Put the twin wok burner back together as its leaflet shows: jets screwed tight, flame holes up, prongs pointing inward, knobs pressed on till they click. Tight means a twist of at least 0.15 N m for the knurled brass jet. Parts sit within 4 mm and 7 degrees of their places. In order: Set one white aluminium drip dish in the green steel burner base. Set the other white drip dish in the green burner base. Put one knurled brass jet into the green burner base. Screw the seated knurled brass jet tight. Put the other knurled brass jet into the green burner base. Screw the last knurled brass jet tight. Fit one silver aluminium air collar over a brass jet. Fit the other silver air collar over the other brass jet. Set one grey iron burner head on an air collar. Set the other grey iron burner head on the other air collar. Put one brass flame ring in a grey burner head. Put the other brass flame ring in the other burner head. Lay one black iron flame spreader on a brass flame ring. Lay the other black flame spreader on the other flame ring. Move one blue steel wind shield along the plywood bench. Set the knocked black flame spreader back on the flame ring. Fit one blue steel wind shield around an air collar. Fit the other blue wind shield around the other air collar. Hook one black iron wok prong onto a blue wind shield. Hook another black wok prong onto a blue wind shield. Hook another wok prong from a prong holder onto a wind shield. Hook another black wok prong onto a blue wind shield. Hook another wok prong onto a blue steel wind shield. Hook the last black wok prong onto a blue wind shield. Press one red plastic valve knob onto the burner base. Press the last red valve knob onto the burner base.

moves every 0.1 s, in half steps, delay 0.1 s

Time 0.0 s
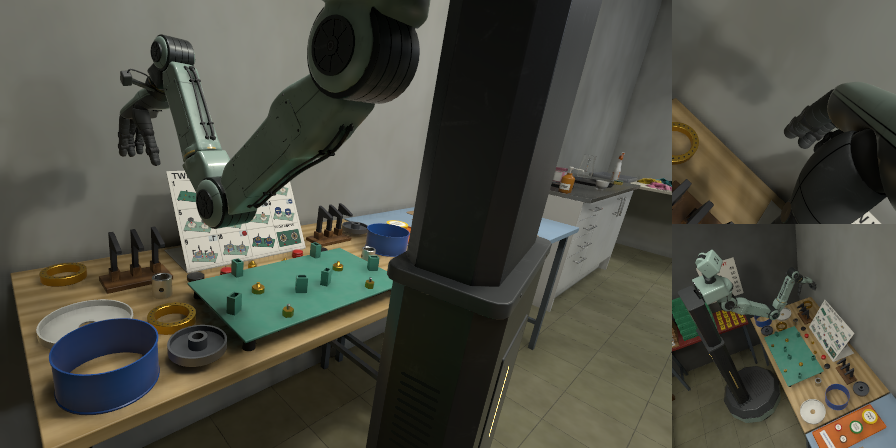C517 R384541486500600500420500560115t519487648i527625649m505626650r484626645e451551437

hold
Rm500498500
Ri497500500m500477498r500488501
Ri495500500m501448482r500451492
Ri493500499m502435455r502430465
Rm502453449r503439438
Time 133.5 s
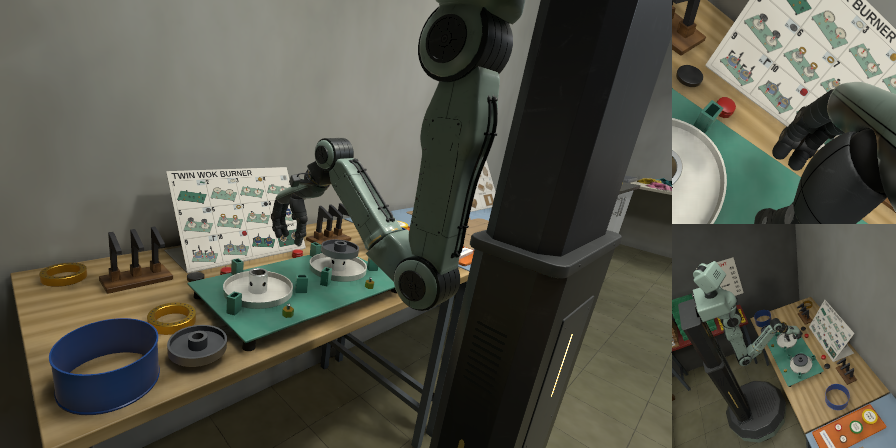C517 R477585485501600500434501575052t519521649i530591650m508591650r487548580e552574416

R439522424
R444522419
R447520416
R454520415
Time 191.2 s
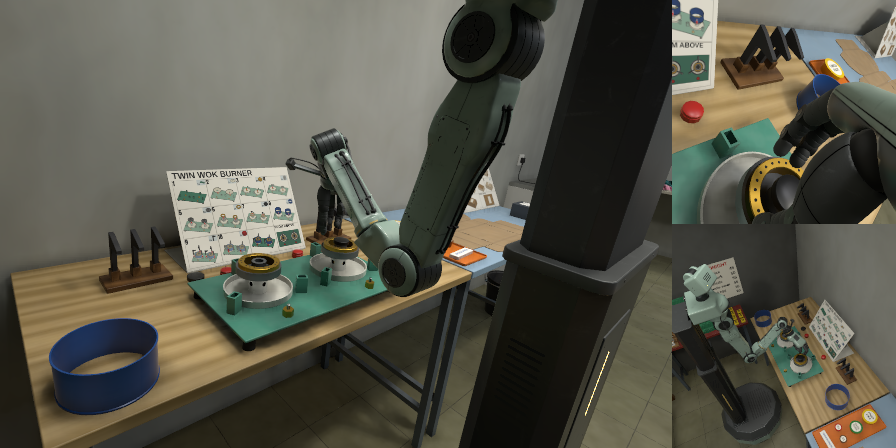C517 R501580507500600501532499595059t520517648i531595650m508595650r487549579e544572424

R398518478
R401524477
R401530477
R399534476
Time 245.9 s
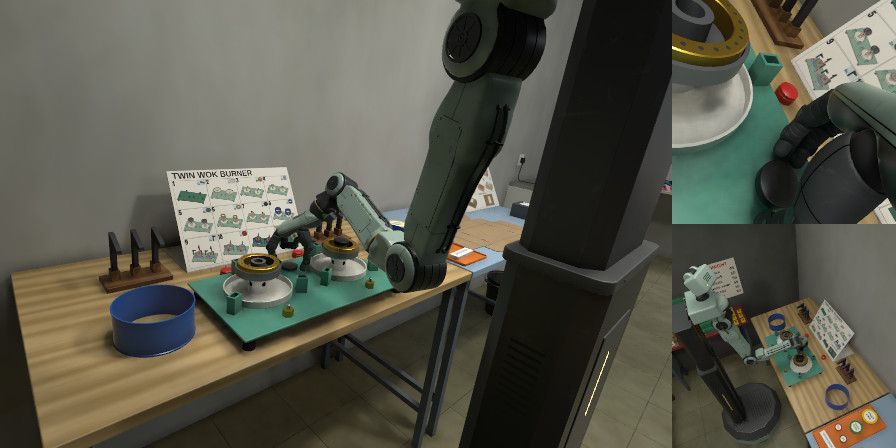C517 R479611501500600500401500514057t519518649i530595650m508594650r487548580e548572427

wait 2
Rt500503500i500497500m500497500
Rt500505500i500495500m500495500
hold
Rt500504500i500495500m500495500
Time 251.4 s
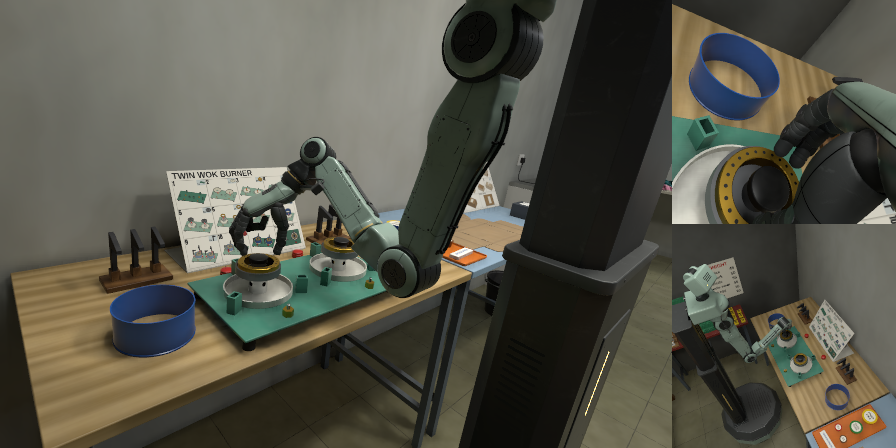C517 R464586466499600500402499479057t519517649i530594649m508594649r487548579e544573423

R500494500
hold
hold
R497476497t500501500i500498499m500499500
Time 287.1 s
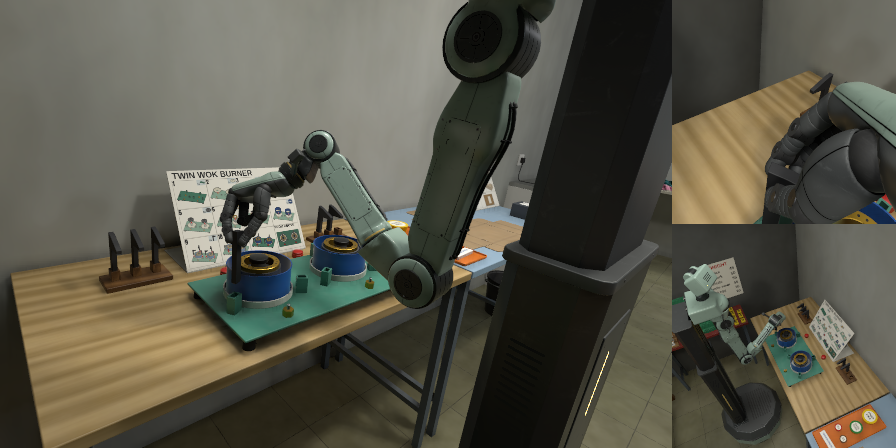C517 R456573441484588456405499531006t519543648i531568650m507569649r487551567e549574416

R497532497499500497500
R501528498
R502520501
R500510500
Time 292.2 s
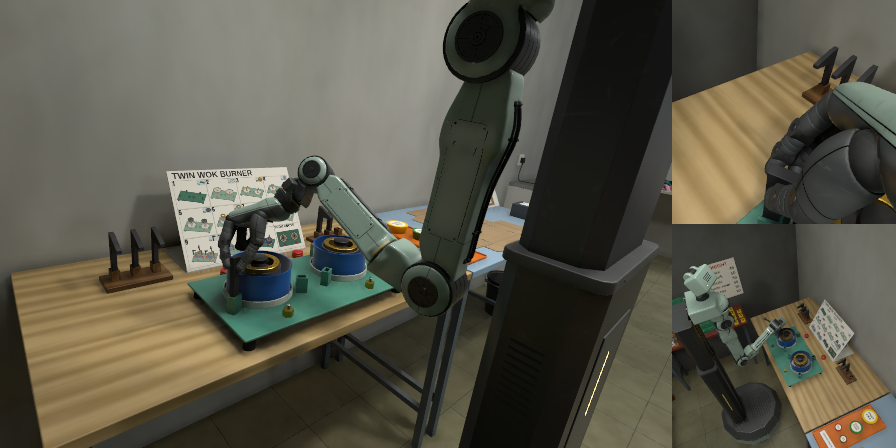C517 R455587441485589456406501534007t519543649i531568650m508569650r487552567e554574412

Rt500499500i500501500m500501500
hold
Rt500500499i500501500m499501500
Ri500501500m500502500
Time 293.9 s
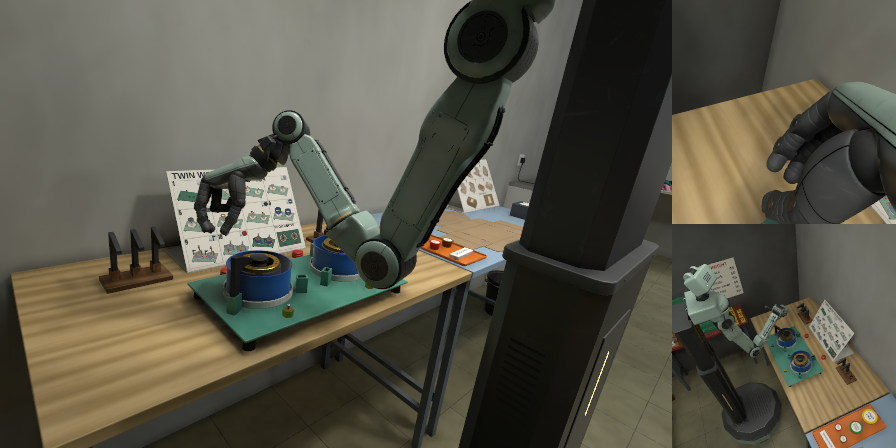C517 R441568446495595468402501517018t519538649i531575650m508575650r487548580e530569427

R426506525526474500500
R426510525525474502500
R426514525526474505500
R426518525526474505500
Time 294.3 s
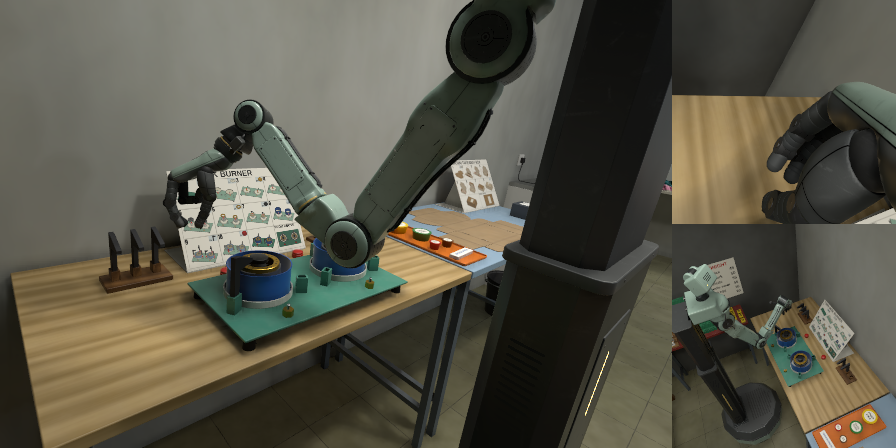C517 R425569453501599487400501496018t519538649i531575650m508575650r487548580e515562432

R426518525526474505500
R429518524525474507500
R430520526526474511500
R430520526525474513500
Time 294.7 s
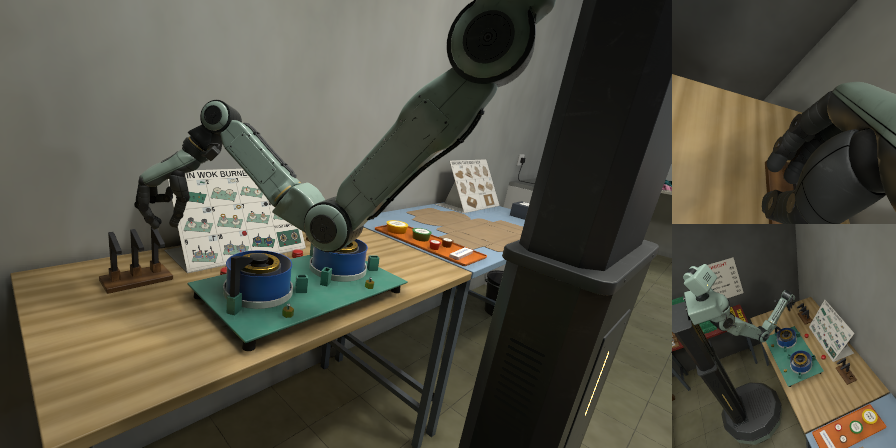C517 R408572459500600506403501476018t519538649i531575650m508575650r487548580e505556435

R431520524525474513500
R430520526525474513500
R430522526524472515500
R430522526521472516500
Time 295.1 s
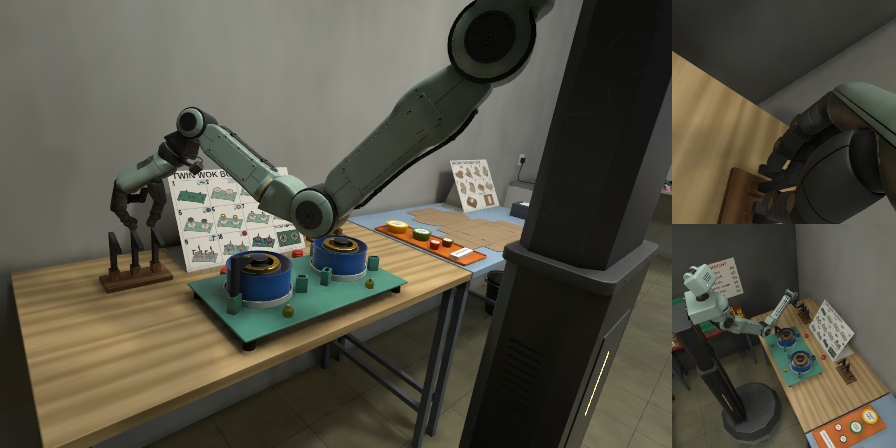C517 R392576465489597523410500457018t519538649i531575650m508575650r487548580e497550436

R432522527521474516500
R439520526521476518500
R447516521517480516500
R465512515510486511500
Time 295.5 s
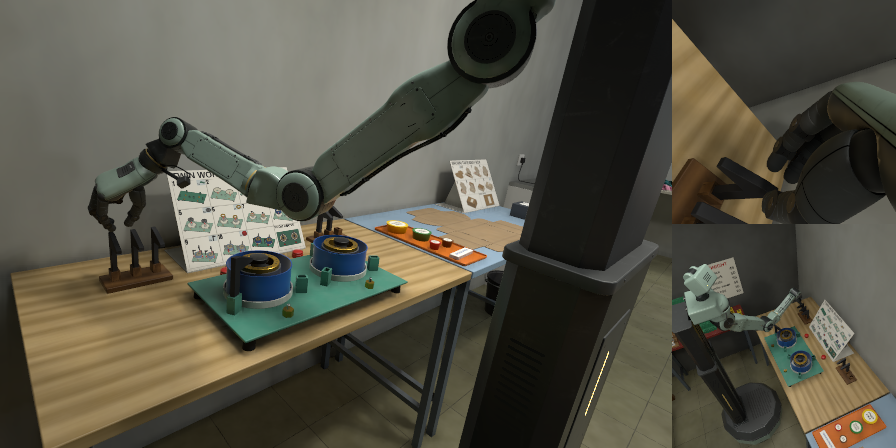C517 R376581471473590535421500439018t519538649i531575650m508575650r487548580e490543439

R485506509
hold
hold
hold
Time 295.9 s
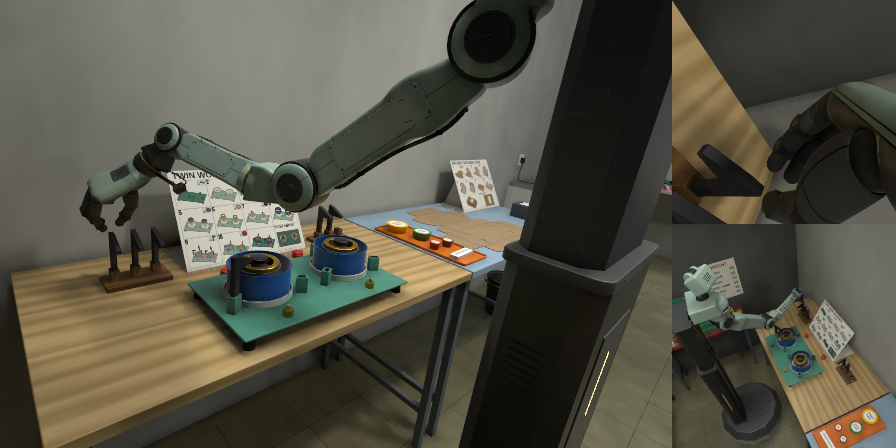C517 R371582474467587537425499434018t519538649i531575650m508575650r487548580e488540441

hold
hold
R500502500
hold
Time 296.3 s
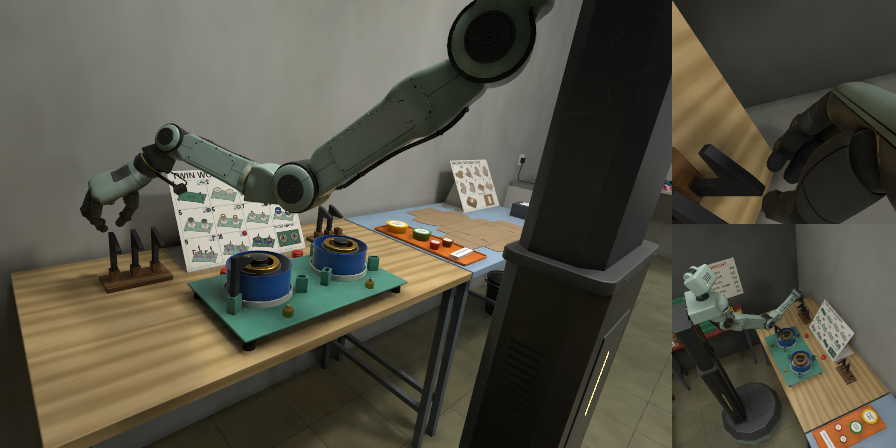C517 R371582474467587537425499434018t519538649i531575650m508575650r487548580e488540441

hold
hold
R500524500
R502548501
R502556501502498501500
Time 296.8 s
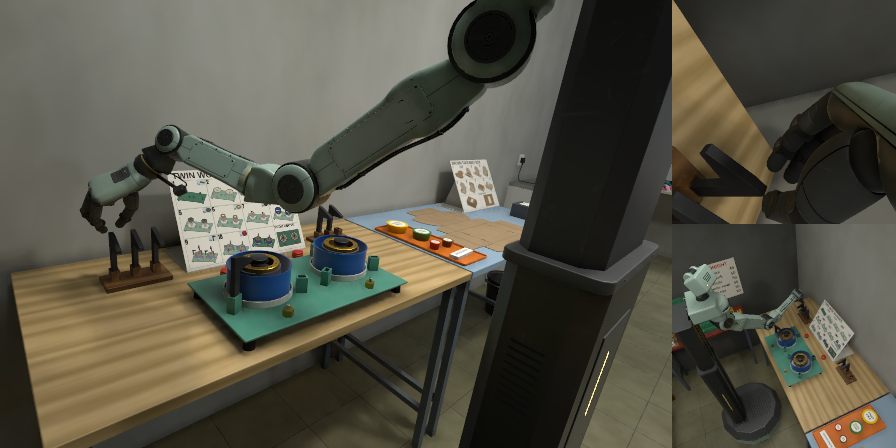C517 R371584474467587537425499434018t519538649i531575650m508575650r487548580e488540441

R501548503501498503500
R502528501
hold
hold
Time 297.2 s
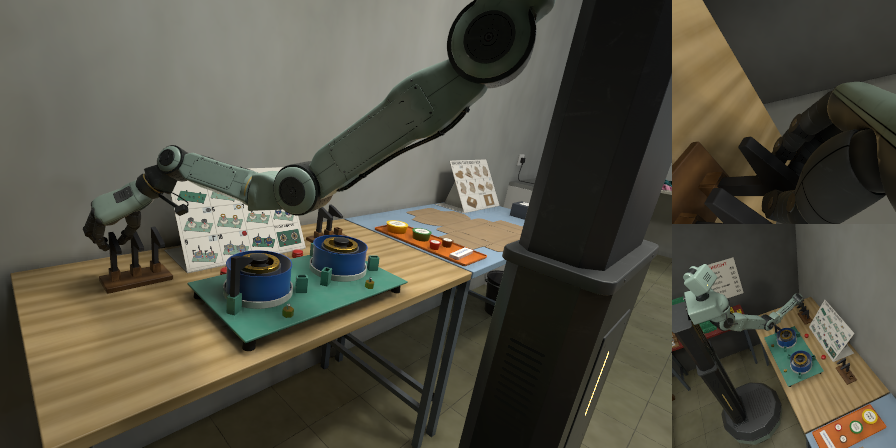C517 R371594474466586537425499434018t519538649i531575650m508575650r487548580e489541441

R500500500
hold
Rt500502500i500498500m500498500
Rt500505500i500495500m500495500
Ri500495500m500495500
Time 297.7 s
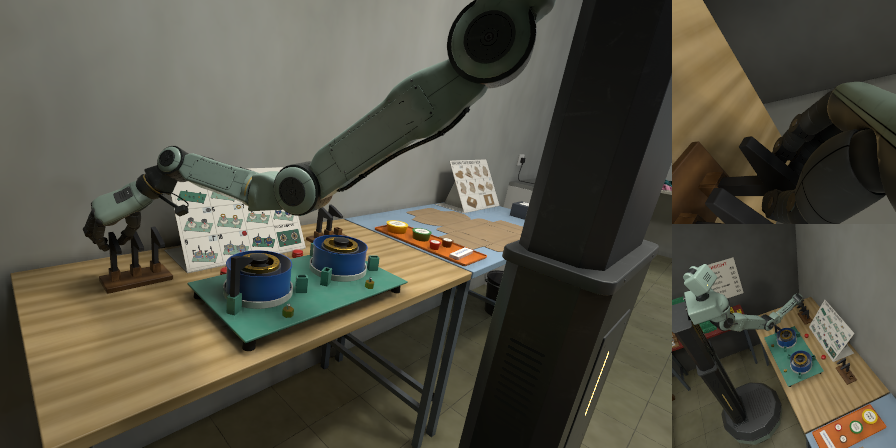C517 R371594474466586537425499434016t519538649i531574650m508574650r487548580e489541441

Rt500505500i500494500m500494500
Rt501500500i500494500m500494500
Rt501507498i499496499m500497498r500500499
Rt502516495i498494497m500495496r500500497
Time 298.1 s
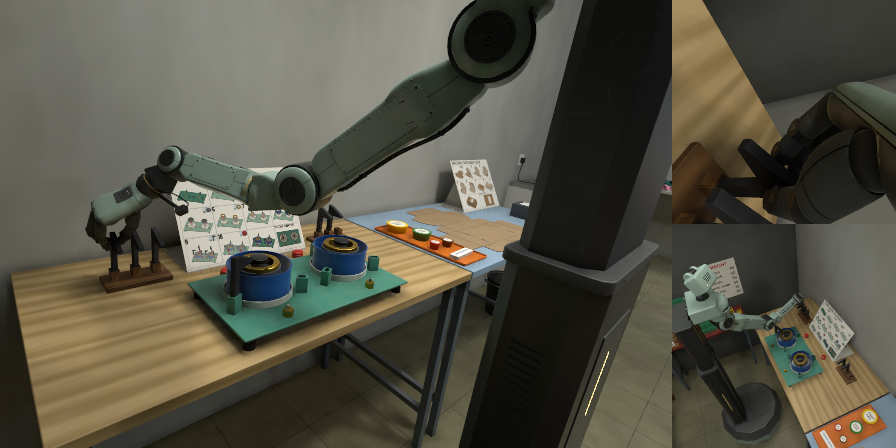C517 R371594474466586537425498434009t519540649i531568651m508568651r487548580e489541441

Rt502523492i498493496m499493495r500500496
Ri498492496
Ri498490496m499490496r500500496
R500496500i498489496
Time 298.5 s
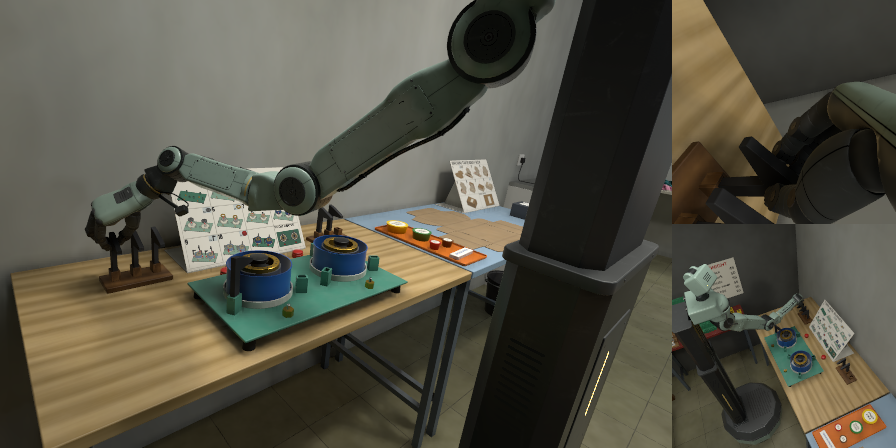C517 R371594474466586537425499434007t519544648i530569650m508569650r487548576e489541441

R500484500r500500497
R500470500r500501497
R500460500
R501458498r500501497
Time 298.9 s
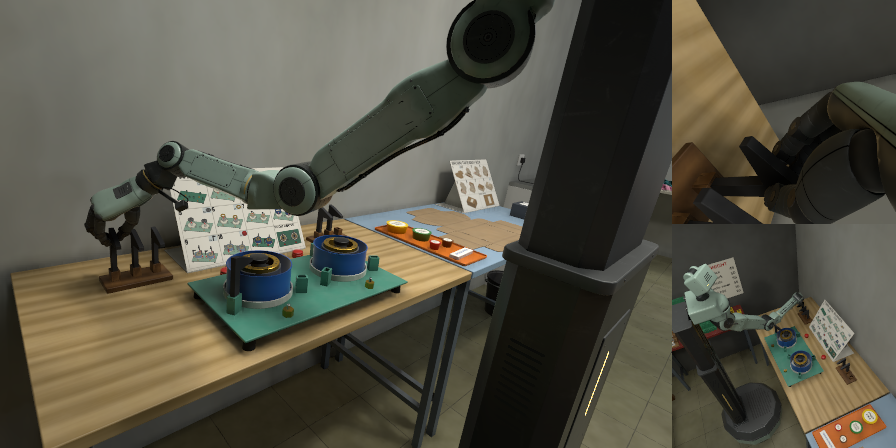C517 R371591474466586537425498434006t519543648i530569650m508569650r487549572e489541441

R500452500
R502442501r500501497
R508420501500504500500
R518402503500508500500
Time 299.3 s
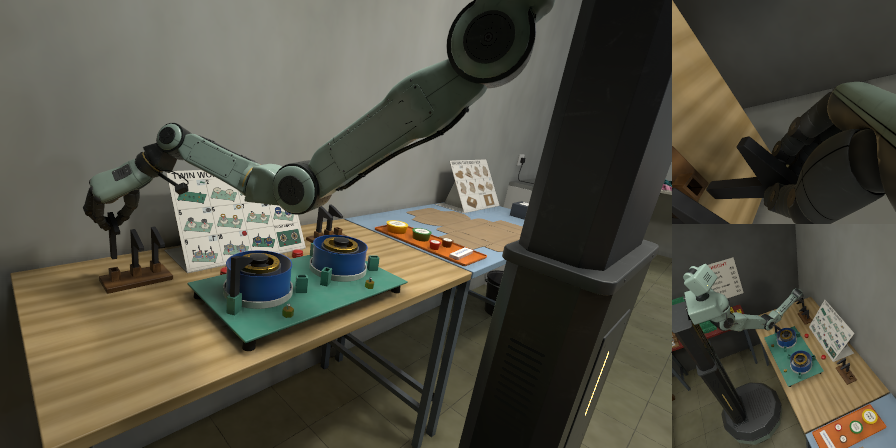C517 R371579474466586537425498434006t520543648i530569650m508569650r487550569e488541441

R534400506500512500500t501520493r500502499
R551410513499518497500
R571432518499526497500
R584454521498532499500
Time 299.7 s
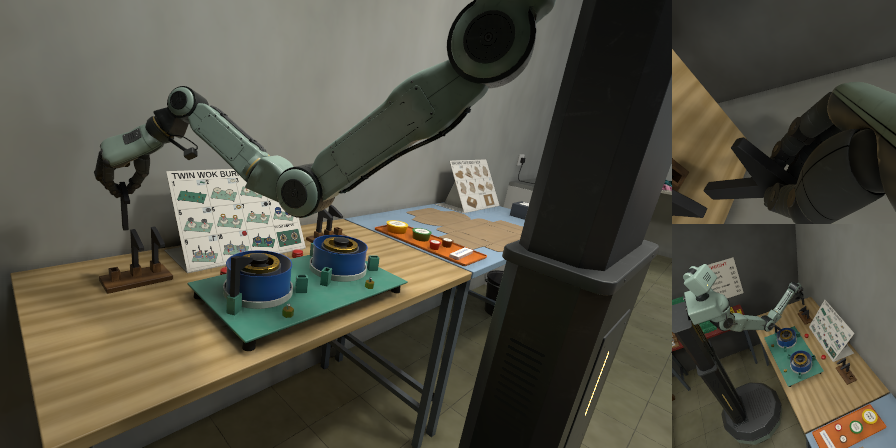C517 R380558476470586540418498443002t519546648i530568649m508567649r487552567e490542441

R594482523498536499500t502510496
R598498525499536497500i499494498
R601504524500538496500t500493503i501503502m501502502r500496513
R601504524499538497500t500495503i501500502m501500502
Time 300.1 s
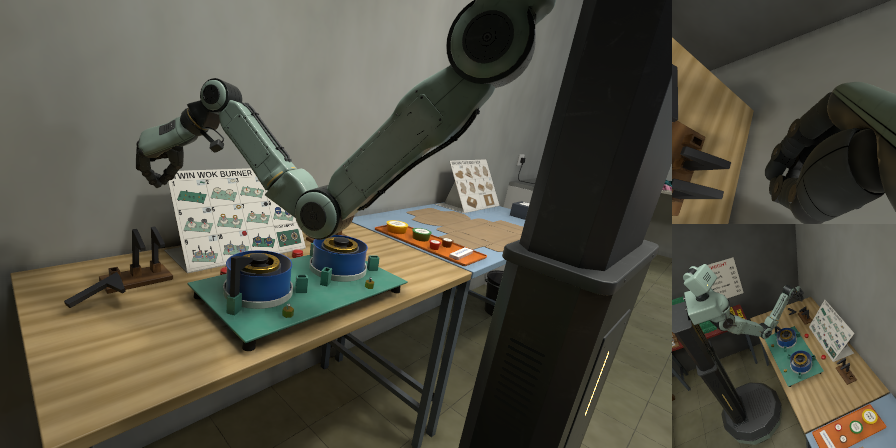C517 R402554482481587546406497466000t520553645i530564648m507563647r487552567e500552438

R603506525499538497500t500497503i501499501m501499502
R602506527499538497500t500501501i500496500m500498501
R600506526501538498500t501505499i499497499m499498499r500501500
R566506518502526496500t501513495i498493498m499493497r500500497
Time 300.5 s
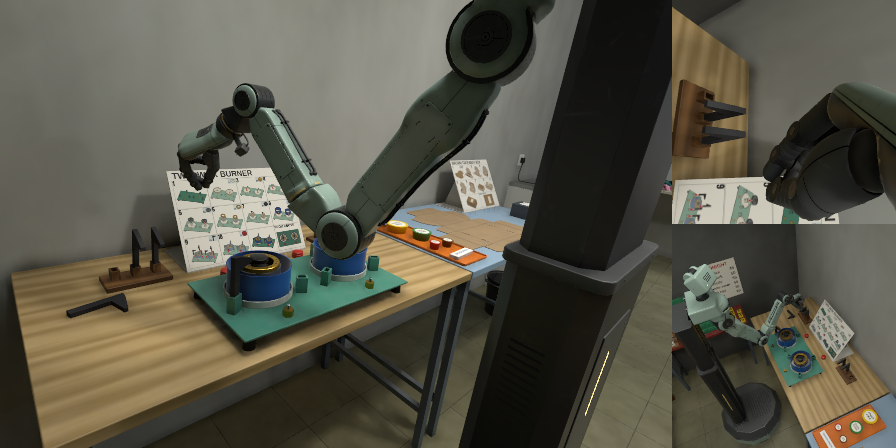C517 R425554487494587549400496494000t520549649i531563650m508563650r487548580e512560435

R524504506500510496500t502520492i498490496m499490495r500500496
Rt501511496i499494498m500494498
Rt500502500i500498500m500499500r500500496
Rt500501500i500499500
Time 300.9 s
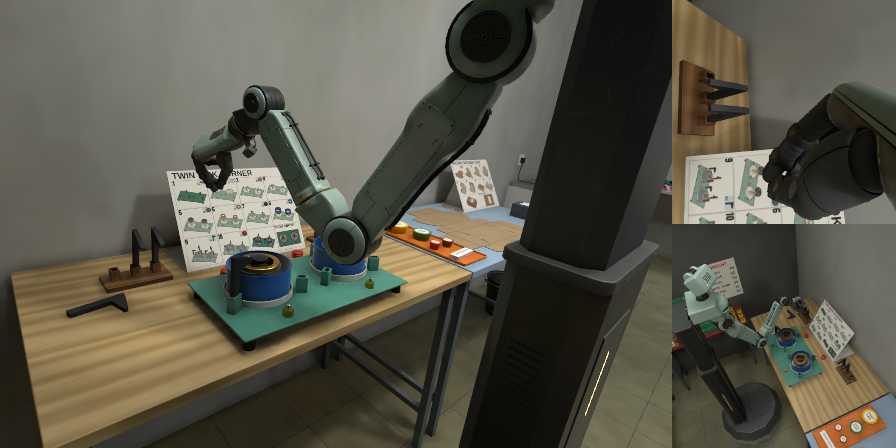C517 R431555489499587549400498502000t520551648i531561650m508561649r487548576e516562433

Ri500499500m499500500r500500497
R489508491497504501500t500500499i500501500m500502500r500500499
R468524478491510500500t500493500i500509500m501509500r500500502
R448538464486516503500t500485500i500511499m501516500r500500506
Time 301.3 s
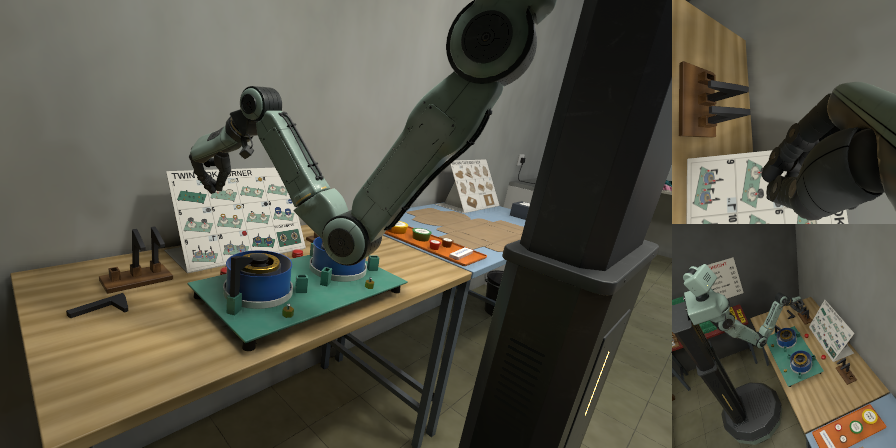C517 R429556487500588547400498505000t520550648i531563650m508562650r487548573e515562433

R433548454483522504500t500483501i500518501m500516501r500500506
R426554449481522505500i500512500m500511500
R427556447480522507500
R427556447482524507500
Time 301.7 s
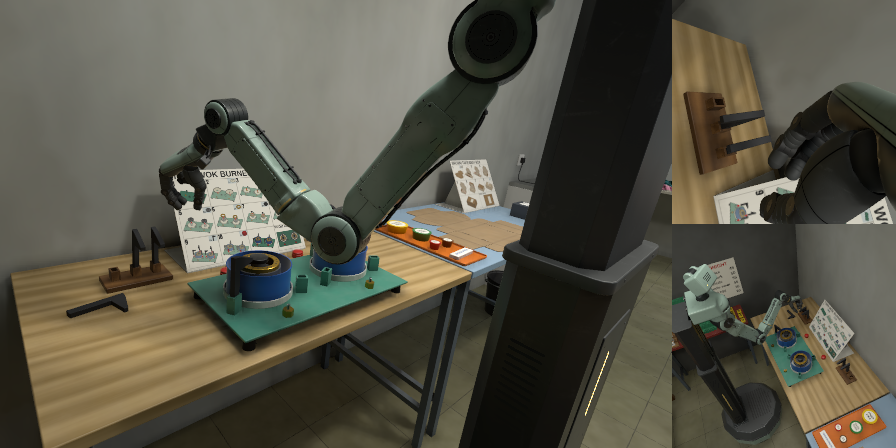C517 R414567477505594534402498521027t520533649i531580650m508579650r487548579e510560429

R426556449483524510500
R426556449483524510500
R429560448483524510500
R433562449482522512500
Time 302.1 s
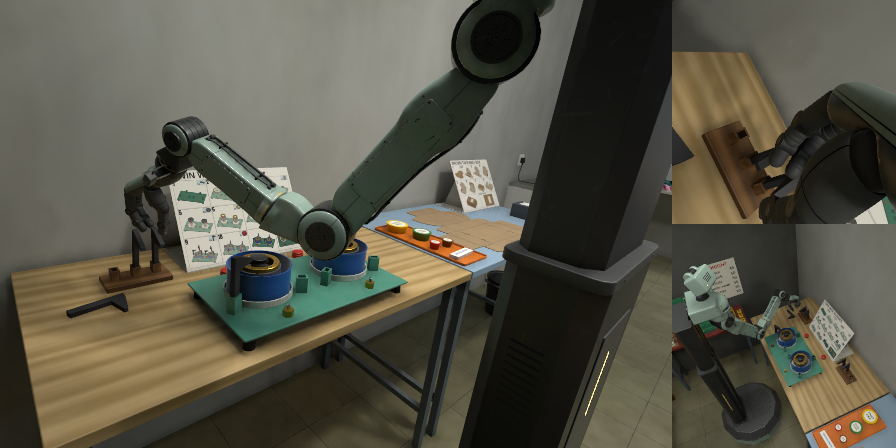C517 R398580464505598520408497540029t520532649i531580650m508580649r487548579e503557425

R435566450484522513500
R437570455486520513500
R442578458486518513500
R456576466491516511500
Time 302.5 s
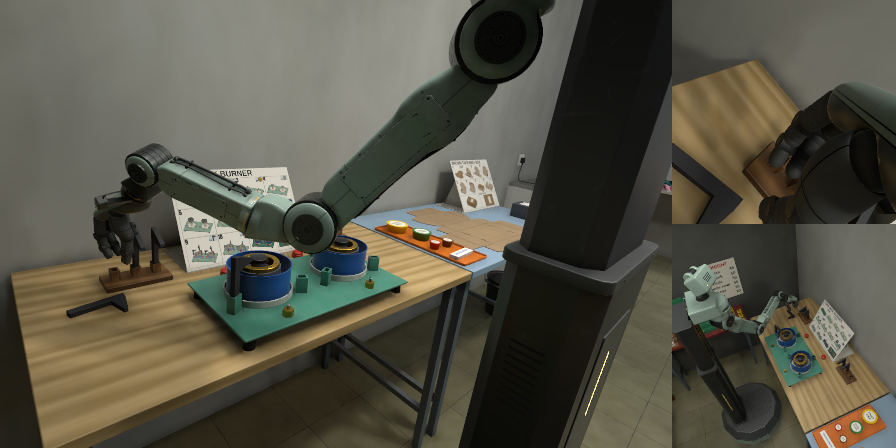C517 R383596453500600507416496554029t520532649i531580650m508580649r487548579e496553421

R472570479494510508500
R485550489
R497522497498502504500
hold
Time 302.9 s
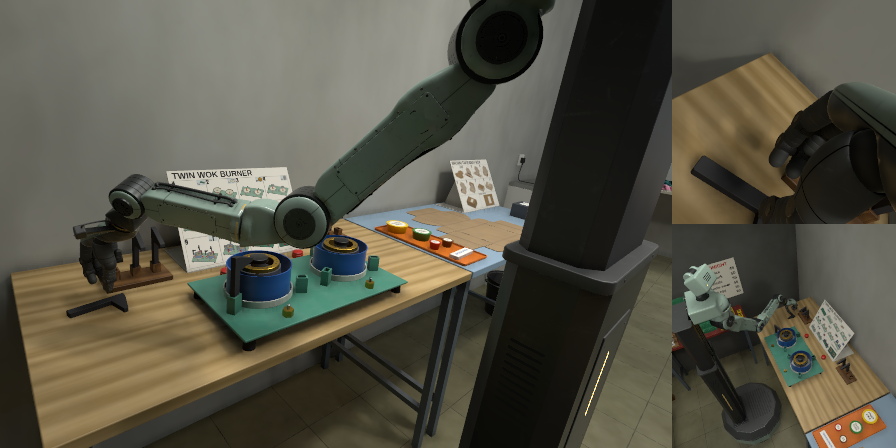C517 R378609449496600503420495560029t520532649i531580650m508580649r487548579e492550419

hold
R500504500
R497520501501498498500
R497534501499498497500
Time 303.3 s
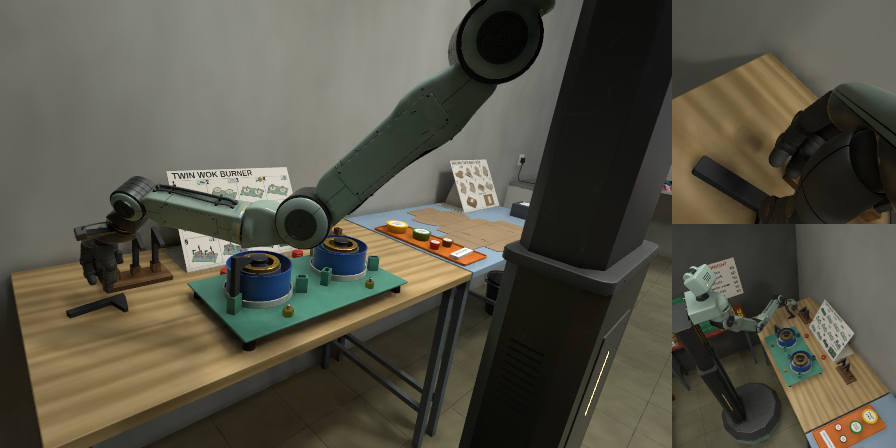C517 R378609449496600503420495560029t520532649i531580650m508580649r487548579e492550419

R499538502
R500538500498500499500
R500534500
R500528500
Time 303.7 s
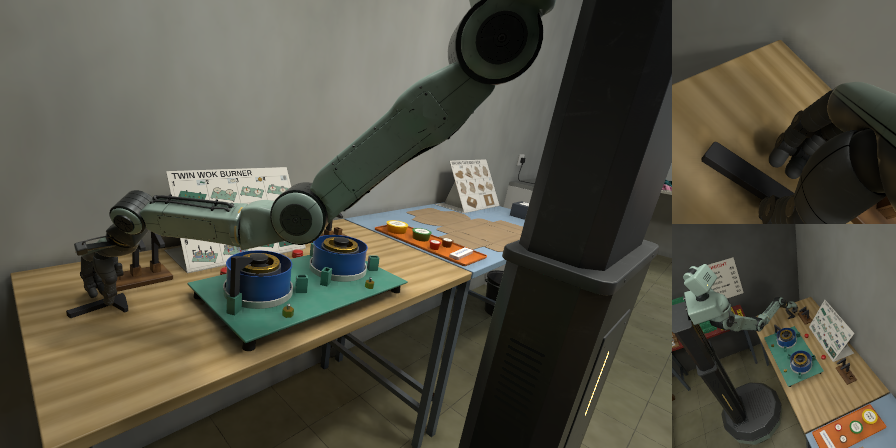C517 R377618449497600502420497560029t520532649i531580650m508580649r487548579e490549420

R500516500
hold
hold
hold
